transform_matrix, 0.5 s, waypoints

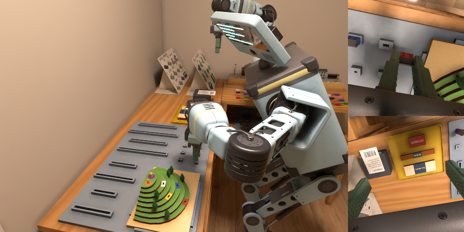R 352 -251 395, 0 0 -100, 0 100 0, 110. L 384 279 76, 0 0 -100, 3 100 0, 20. Base. Camera 288 1016 635, 21 -86 -46, -97 -23 -2
right matrix: -1.000 0.000 -0.001 0.352 0.000 1.000 0.001 -0.251 0.001 0.001 -1.000 0.395; gripper: 0.110
left matrix: -0.999 0.032 0.003 0.384 0.032 0.999 -0.005 0.279 -0.003 -0.005 -1.000 0.076; gripper: 0.020
base: 0.000 0.000 0.000

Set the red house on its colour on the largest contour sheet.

left matrix: -0.990 0.141 0.003 0.386 0.141 0.990 0.002 0.441 -0.003 0.002 -1.000 0.093; gripper: 0.018
